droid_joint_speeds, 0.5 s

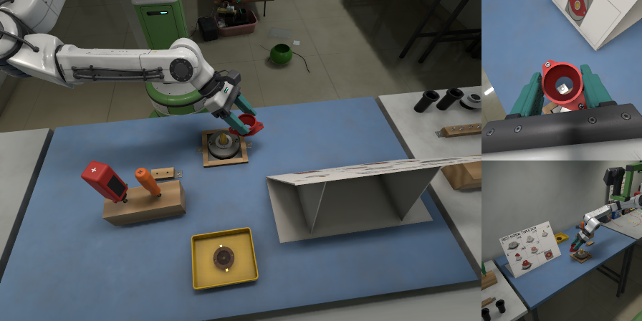R joints 34 70 -108 118 -139 47 34, 684 297 129, 30 61 -73, 90 -44 0, 55. Torso joints 503. Base. Camera 1116 232 638, -52 6 -85, 12 99 -1

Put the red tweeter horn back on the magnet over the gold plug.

[0.40, -0.01, -0.19, 0.20, -0.18, -0.04, 0.04, 0.52, 0.000, 0.000, 0.000, 0.000]
